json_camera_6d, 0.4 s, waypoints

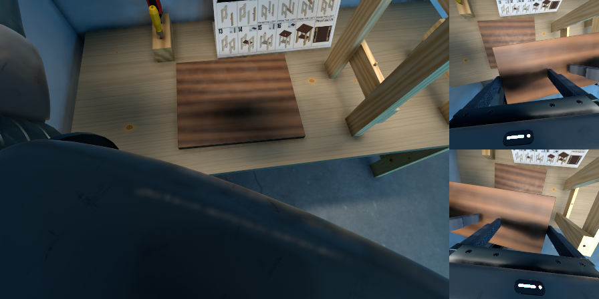R 246 -308 300, -20 39 90, 97 -3 23, 128. L 41 -284 292, 21 34 92, 97 -19 -15, 128. Base. Head 22 68. Camera 705, 0 -37 -93
{"right": {"position": [0.246, -0.308, 0.300], "rotation": [-0.116, -0.920, 0.374, 0.973, -0.030, 0.228], "gripper": 0.128}, "left": {"position": [0.041, -0.284, 0.292], "rotation": [-0.124, -0.921, 0.369, 0.971, -0.189, -0.148], "gripper": 0.128}, "base": [0.000, 0.000, 0.000], "head": [0.390, 1.186]}

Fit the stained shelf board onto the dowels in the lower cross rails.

{"right": {"position": [0.233, -0.305, 0.296], "rotation": [-0.123, -0.920, 0.372, 0.962, -0.019, 0.272], "gripper": 0.128}, "left": {"position": [0.050, -0.285, 0.289], "rotation": [-0.128, -0.921, 0.368, 0.959, -0.210, -0.192], "gripper": 0.128}, "base": [0.014, -0.010, 0.000], "head": [0.389, 1.185]}
